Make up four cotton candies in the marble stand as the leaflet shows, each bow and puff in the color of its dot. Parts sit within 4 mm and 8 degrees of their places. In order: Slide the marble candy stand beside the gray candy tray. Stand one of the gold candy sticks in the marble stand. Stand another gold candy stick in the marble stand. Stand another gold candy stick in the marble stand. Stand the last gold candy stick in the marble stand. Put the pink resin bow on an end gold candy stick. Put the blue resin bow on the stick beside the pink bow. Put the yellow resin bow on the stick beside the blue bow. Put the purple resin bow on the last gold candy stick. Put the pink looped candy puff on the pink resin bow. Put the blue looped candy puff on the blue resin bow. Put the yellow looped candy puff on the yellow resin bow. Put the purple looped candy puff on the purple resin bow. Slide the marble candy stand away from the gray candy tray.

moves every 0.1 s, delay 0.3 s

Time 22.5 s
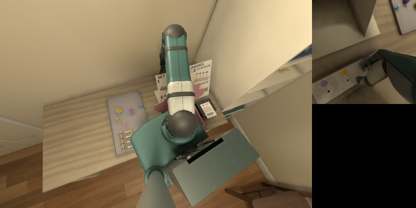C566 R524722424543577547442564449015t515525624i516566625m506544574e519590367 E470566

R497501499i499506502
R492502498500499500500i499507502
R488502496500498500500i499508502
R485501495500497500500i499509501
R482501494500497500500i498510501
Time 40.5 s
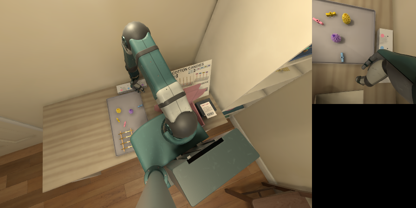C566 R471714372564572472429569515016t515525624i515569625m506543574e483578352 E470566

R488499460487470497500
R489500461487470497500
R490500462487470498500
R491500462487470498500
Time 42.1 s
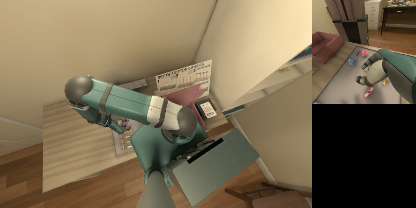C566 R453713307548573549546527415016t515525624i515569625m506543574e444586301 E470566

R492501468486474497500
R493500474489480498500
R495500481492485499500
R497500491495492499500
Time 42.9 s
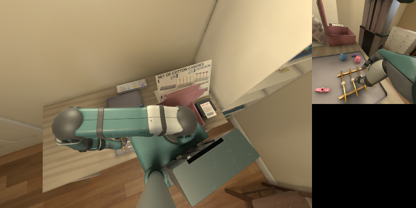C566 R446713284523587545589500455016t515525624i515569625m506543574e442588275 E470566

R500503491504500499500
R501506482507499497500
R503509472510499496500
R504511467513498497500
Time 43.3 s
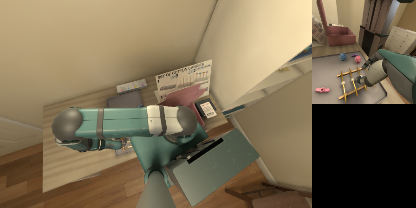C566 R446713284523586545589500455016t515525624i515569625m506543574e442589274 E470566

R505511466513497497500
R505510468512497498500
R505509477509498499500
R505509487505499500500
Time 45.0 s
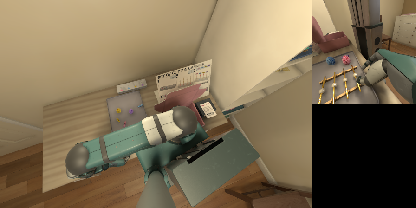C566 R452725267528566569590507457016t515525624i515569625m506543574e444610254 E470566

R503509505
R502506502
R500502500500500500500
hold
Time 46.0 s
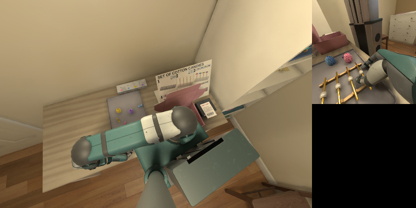C566 R454731272535564569586507450016t515525624i516568625m506543574e443616259 E470566

hold
Rt500505500i500496500
hold
Ri500495500
Rt500504500i500495500
Rt500504500i500495500
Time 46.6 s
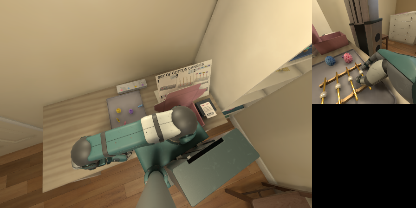C566 R454731272534564569586507450013t515527624i515567625m506543574e443616259 E470566

Ri500495500
Rt500504500i501495500
Rt500501500i500498500
Rt500505498i501495498m500500499
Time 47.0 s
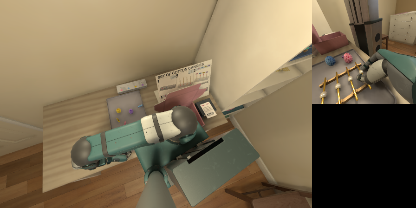C566 R454731272534564569586507450005t515532624i516561626m506543574e443616259 E470566

Rt501508497i501492497m500500497
Ri501493497
Rt500508498i501493498m500500497
Rm500500497
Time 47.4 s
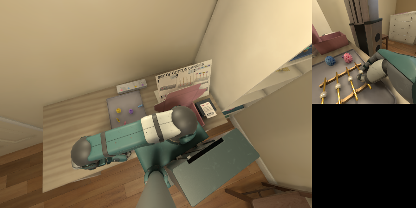C566 R454731272534564569586507450003t515533624i516559625m506543574e443616259 E470566

Rt500507499i501494499m500500497
Rt500505499i501495499m500500497
R500499500m500500497
R500493500m500500497
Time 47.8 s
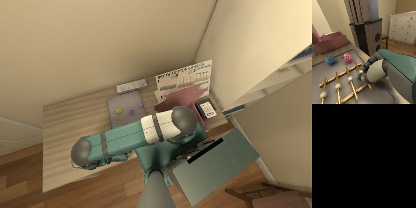C566 R454731272534564569586507450003t516534624i516559625m506544570e443616259 E470566

R500487501
R499483508500504502500
R497480518500508505500
R496479531500513509500
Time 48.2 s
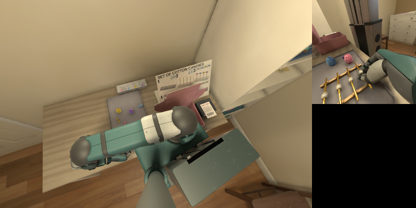C566 R454729272534564569586507450003t515533624i516559626m506544567e443615259 E470566

R496479540500517512500
R496480545500519514500i500495498
R496481546501520515500t501506498i500494498
R496482546502519516500t501507498m500501499
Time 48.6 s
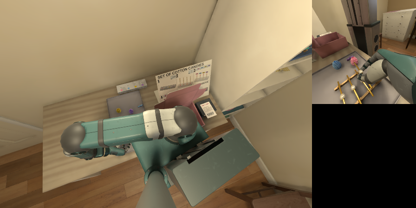C566 R453721280537567564579513441003t515533624i516559626m506544566e441602268 E470566

R496484546502518517500t501508498i501493498
R497486546503517517500i501492498m500501498
R498487547504517517500
R499488548505516518500m500500498
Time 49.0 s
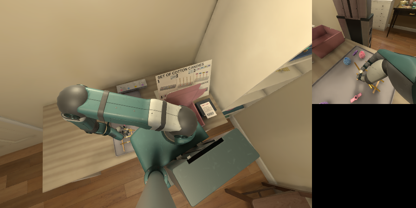C566 R451713302537577552550531419003t515534624i516559625m506544566e443585291 E470566

R500488548506515518500
R502489548508514517500
R504491549509514517500
R507492549510513516500
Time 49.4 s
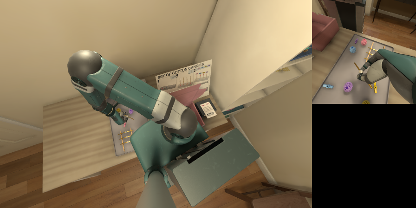C566 R450708324529582549518545413003t515534624i516559626m506545564e453571310 E470566

R509493550511513515500
R512494550511513515500
R514496550512512514500
R517497550513512513500
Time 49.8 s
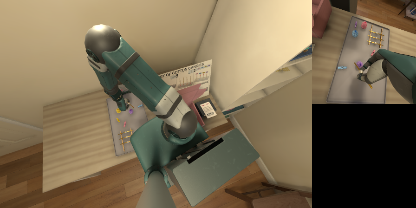C566 R452704347519582555487557419003t515534624i516559626m506545563e466563323 E470566

R519498551514512513500
R521500551515512512500
R521503550515512511500
R520506550515512510500
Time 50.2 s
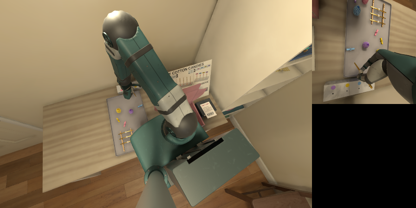C566 R458702370514574566459565436003t515534624i516559626m506545563e477560333 E470566

R519510548514511510500
R516514540513509508500
R511516530510507506500
R505516516505504504500
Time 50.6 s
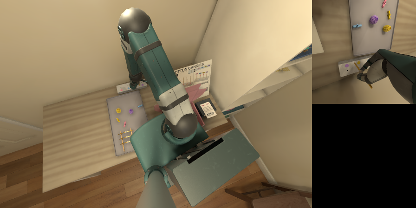C566 R467703392516561578438568460003t515534624i516559626m506545563e485563343 E470566

R502514505
R500509500t501506498i501493497
Rt501504499i501496498m500500501
Rt501503499m500499503
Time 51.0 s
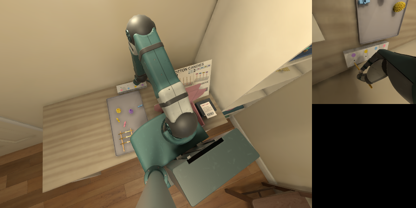C566 R471708403519553582430566474003t515534624i516559626m506545563e488573351 E470566

hold
R499500500500500500500t500504499i500496499m500499503
R498502500500501501500
R497504501499502502500
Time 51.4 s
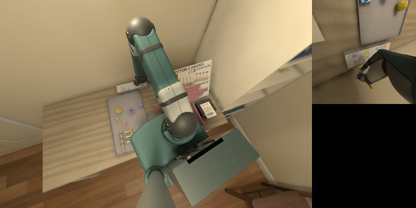C566 R471710403519553583430566474004t516533624i516559625m506544565e487575352 E470566

R497504501499502502500
R497503501499502501500
R498502501500501501500
R499502501
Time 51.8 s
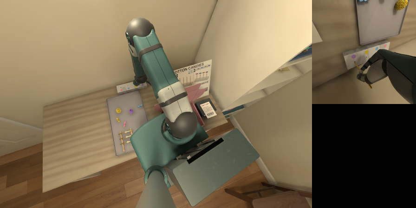C566 R470711403520554582428565475003t515534624i516560625m506543567e487576352 E470566

hold
hold
R500500500
hold
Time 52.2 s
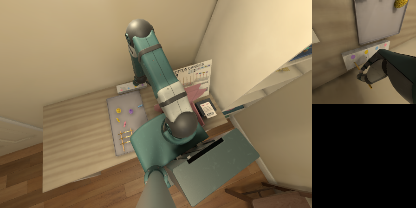C566 R469712404520554581427564475003t515534624i516560625m506543567e486577353 E470566

hold
R500501501
R499503502
R499503502
R499502501
R500502501
R500502501
hold
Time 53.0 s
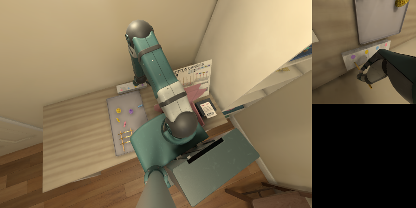C566 R469713404520554581427564475003t515534624i516560625m506543567e486578353 E470566

R499501500
hold
hold
hold
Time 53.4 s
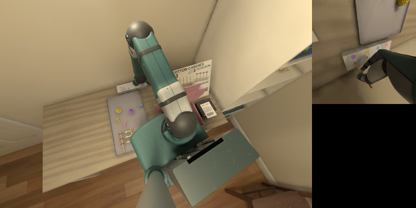C566 R469714405520554581427564475003t515534624i516560625m506543567e486579353 E470566

hold
R500501500
R500502500
hold
hold
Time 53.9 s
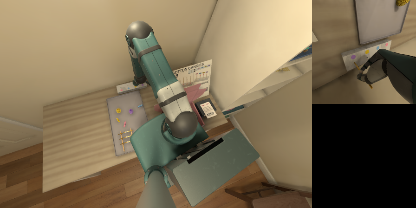C566 R468714405520554581427564475003t515534624i516560625m506543567e486579354 E470566

hold
R500502500
R500505500
R501507499
R501507499
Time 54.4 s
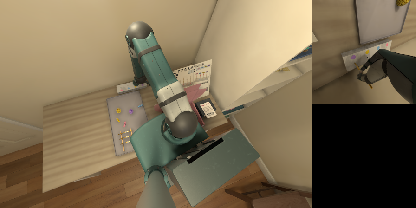C566 R469715405520554581427564475003t515534624i516560625m506543567e486579354 E470566

R500506500
R500505500
R500504499
hold
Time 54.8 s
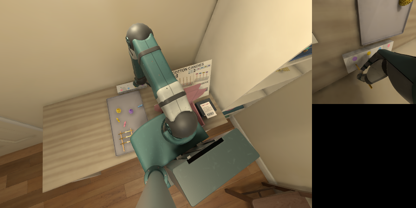C566 R469717404520554582427564475003t515534624i516560625m506543567e485582355 E470566

hold
hold
Rt500502500i500498500
Rt500499500i500499500
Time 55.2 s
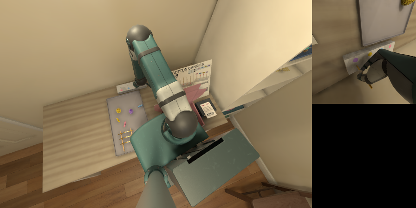C566 R469719404520554581427564475003t515533624i516560625m506543567e485583355 E470566

Rt500498500i500502500
Rt500496500i500504500
Rt500494500i499507500m500500502
Rm500499503
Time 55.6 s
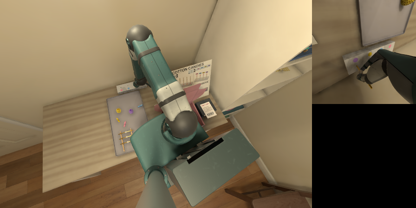C566 R469719404520554581427564475005t515532625i515560626m506543567e485583355 E470566

Ri500504500m500500505
Rm500500505
Rm500500502
Rm500500502
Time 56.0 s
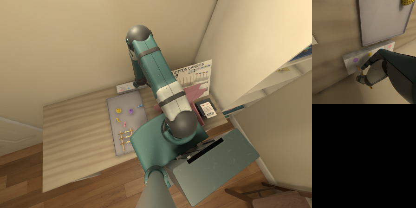C566 R469719404520554581427564475013t515527624i515567626m507543569e485583355 E470566

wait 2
R501499492
R502497483499499500500
R496496471497495498500
R488495460493492495500
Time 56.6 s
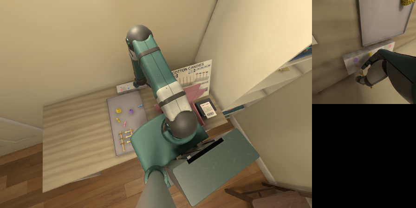C566 R469719404520554581427564475014t515526624i515568626m507543574e485583355 E470566

R482495452490489493500
R480495447489487491500
R480494445488485490500
R481494444488485489500
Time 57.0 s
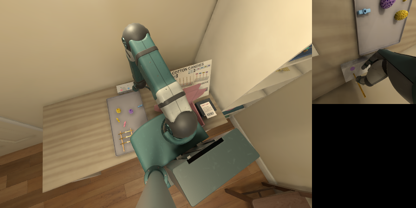C566 R467717392517558580431565467014t515526624i516568626m507543574e482579351 E470566

R482495443488485488500
R483495443488484487500
R485494444489484487500
R485494444490483486500
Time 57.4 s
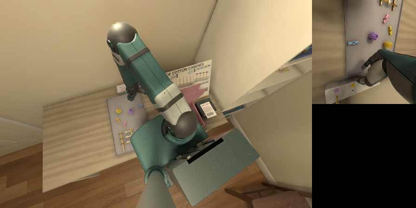C566 R460715372510567573448566446014t515526624i516568626m507543574e473572340 E470566

R486495445490483485500
R486496446491483485500
R487496447492482484500
R488496448493482484500
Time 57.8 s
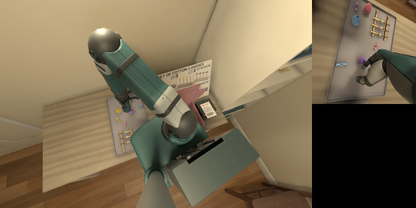C566 R452713344508578562480562424014t515526624i516568626m507543574e463567325 E470566

R490497449494482484500
R492498450495481483500
R493499451496481483500
R495501452497481483500
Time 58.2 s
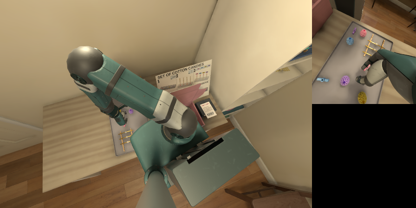C566 R447711320511583555515554417014t515526624i516568626m507543574e454568307 E470566

R497503453497479482500
R500506454497478481500
R503510458497478482500
R505513463496478482500
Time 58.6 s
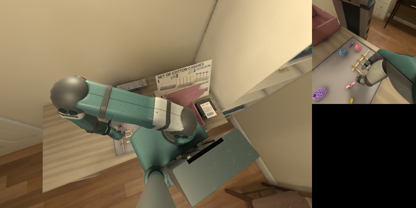C566 R445711297516582555550541424014t515526624i516568626m507543574e447574287 E470566

R506517474495481484500
R507519485495487488500
R506518498497495493500
R505514507
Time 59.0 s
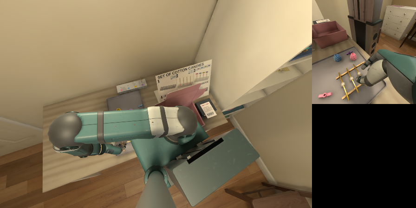C566 R446715278520579558582519446014t515526624i516568626m507543574e444588268 E470566

R503508507500502500500
R501502503500501501500
hold
hold
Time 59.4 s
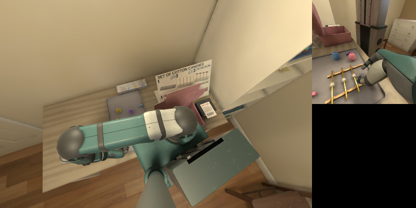C566 R449722275523579557589506455014t515526624i516568626m507543574e442599264 E470566

R502505505500502500500
R504509509500503500500
R505512511500504500500
R505514510500504500500
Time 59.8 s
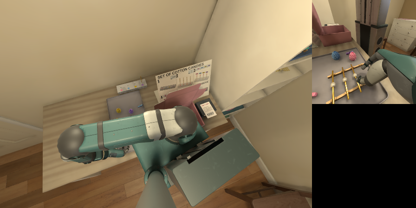C566 R449723276523579556588507454014t515526624i516568626m507543574e442599265 E470566

R503513507
R502510504500501500500
R501505502
hold
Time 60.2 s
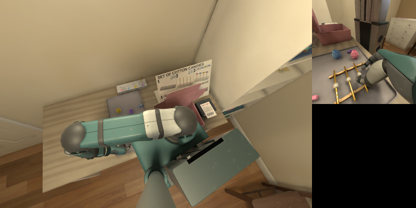C566 R451728280526579555586507449014t515526624i516568626m507543574e441603268 E470566

hold
Rt500505500i500494500
hold
Rt500505500i500494500
Rt500505500i500494500
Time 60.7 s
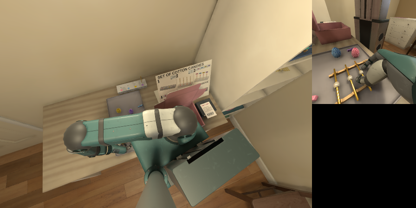C566 R451730281527579555585507448014t515526624i516568626m507543574e440606270 E470566

Rt500504500i500494500
Rt500505500i501493500
Rt500503499i501496499
R500501500t500507498i501493497m500500498
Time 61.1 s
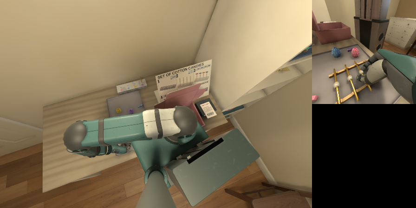C566 R451730281527579555585507448005t515532625i516561626m507543574e440606270 E470566

Rt501508497i502491496m500500497
R500500500500500500500t501510497i502490497m500500497
Rm500500497
Rm500500497
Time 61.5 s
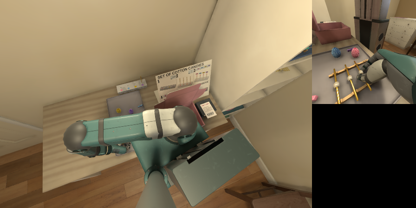C566 R451730281527579555585507448003t515533625i516559626m507543573e440606270 E470566

Rm500500497
R501499500
R501493500m500500497
R500487501500501501500
